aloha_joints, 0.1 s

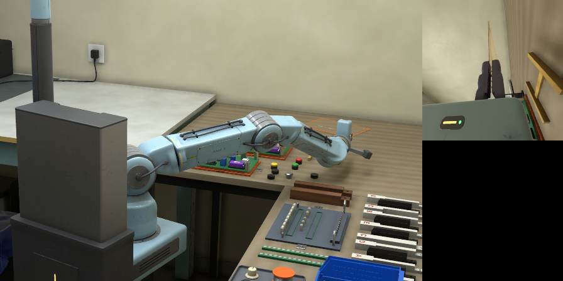R joints 32 76 17 43 -50 -40 -43, 883 -305 91, 100 6 0, 0 0 -100, 3. Torso joints 491. Base. Camera -1338 -1069 775, 82 48 -30, 52 -85 4
[0.563, 1.326, 0.302, 0.753, -0.878, -0.703, -0.755, 0.05, 0.491, 0.000, 0.000, 0.000]

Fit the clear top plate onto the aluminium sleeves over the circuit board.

[0.564, 1.324, 0.304, 0.754, -0.876, -0.705, -0.752, 0.00, 0.492, 0.000, 0.000, 0.000]
